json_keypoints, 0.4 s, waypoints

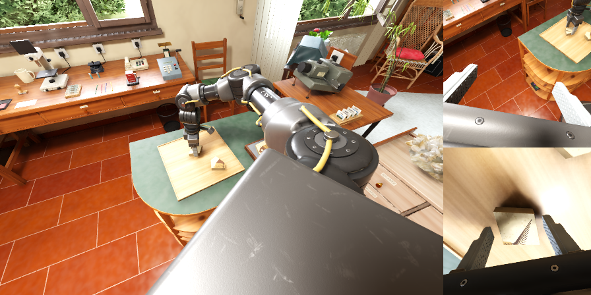R 547 -425 38, 0 0 -100, -69 73 0, 72. L 555 238 483, 45 -67 -60, -89 -34 -30, 110. Base. Head -52 49. Camera 99 -61 691, 40 -52 -75, -79 -62 0
{"right": {"points": [547.4, -425.0, 158.4, 578.9, -458.7, 38.5, 516.1, -392.0, 38.3]}, "left": {"points": [500.6, 317.8, 554.6, 496.5, 215.9, 463.8, 612.6, 259.7, 502.6]}, "base": [0.0, 0.0, 0.000], "head": [-0.905, 0.855]}

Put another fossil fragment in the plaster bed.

{"right": {"points": [547.4, -425.0, 158.2, 565.4, -444.1, 38.2, 530.0, -406.5, 38.1]}, "left": {"points": [500.4, 317.7, 554.7, 496.3, 215.9, 463.9, 612.4, 259.6, 502.7]}, "head": [-0.903, 0.854]}
